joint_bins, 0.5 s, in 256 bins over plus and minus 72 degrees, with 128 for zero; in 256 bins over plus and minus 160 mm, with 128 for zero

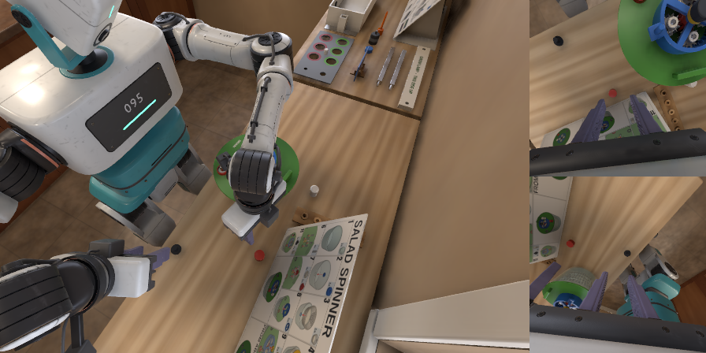R joints 97 68 -74 116 -55 97 -61, 331 -218 231, -18 38 -91, -89 -45 -1, 42. L joints 99 0 -89 71 99 -94 -120, 471 -51 156, -1 1 -100, 19 98 1, 52. Torso joints 357. Base. Camera 594 -219 745, -26 44 -86, 87 49 -1

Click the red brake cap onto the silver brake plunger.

125 148 131 133 116 143 103 84 112 121 121 117 116 140 124 104 128 128 128 128
